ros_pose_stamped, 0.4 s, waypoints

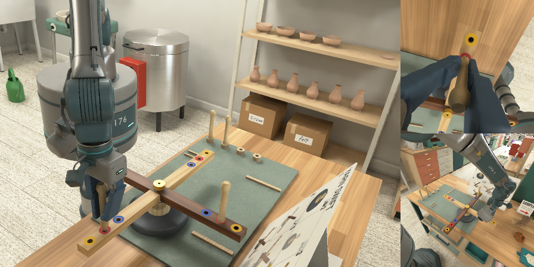R 519 -430 144, 2 0 -100, -100 0 -2, 12. Base. Camera 964 -811 654, -45 75 -48, 84 54 8
pose: {position: {x: 0.5191, y: -0.4305, z: 0.1442}, orientation: {x: -0.707, y: 0.707, z: -0.007, w: 0.009}}
gripper: {position: 0.0123}
base: {forward: 0.0000, left: 0.0000, turn_left: 0.000}

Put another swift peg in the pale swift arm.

pose: {position: {x: 0.5187, y: -0.4308, z: 0.1383}, orientation: {x: -0.707, y: 0.707, z: -0.008, w: 0.008}}
gripper: {position: 0.0005}
base: {forward: 0.0000, left: -0.0001, turn_left: 0.000}
